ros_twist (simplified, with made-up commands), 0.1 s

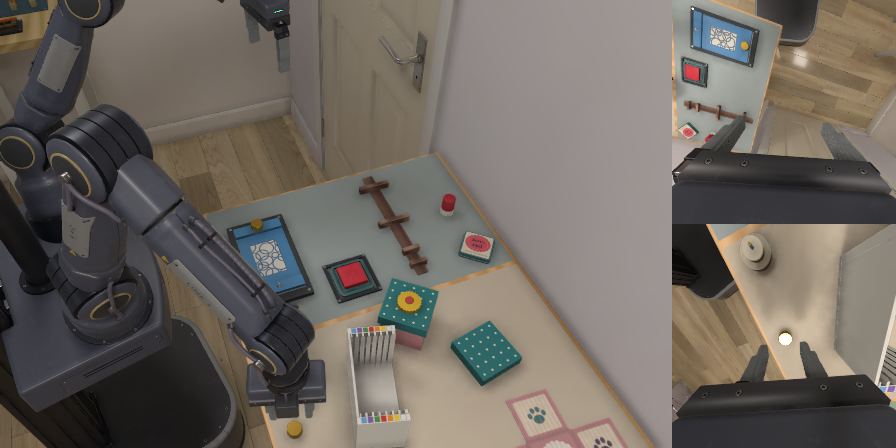R 240 -529 924, 0 0 -100, 87 -49 0, 45. L 520 19 1178, 0 0 -100, 0 100 0, 110. Base. Camera 101 -877 1794, 35 55 -76, 84 -54 0

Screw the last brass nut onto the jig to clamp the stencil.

right_twist: {linear: {x: -0.003, y: -0.005, z: -0.070}, angular: {x: 0.01, y: 0.00, z: 0.08}}
right_gripper: {position: 0.045}
left_twist: {linear: {x: 0.000, y: 0.000, z: 0.000}, angular: {x: 0.00, y: 0.00, z: 0.00}}
left_gripper: {position: 0.110}
cmd_vel: {linear: {x: 0.000, y: 0.000}, angular: {z: 0.00}}
